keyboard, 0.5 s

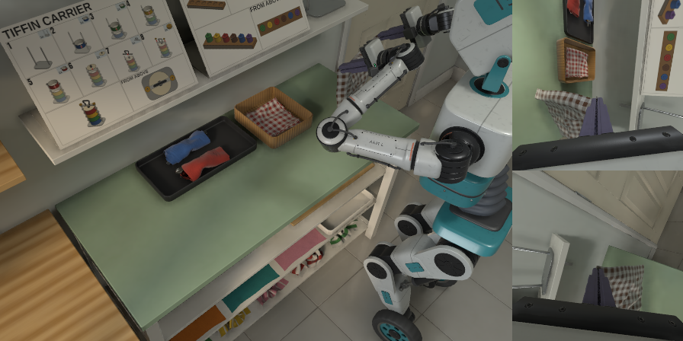R 455 851 1429, -54 58 62, 50 81 -32, 2. L 292 850 1229, -54 57 62, -50 -81 32, 2. Base. Camera 1942, 0 74 67, 100 0 0

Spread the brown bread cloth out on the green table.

R> d1 x1 L> w1 x2 B -52 2 -4.0
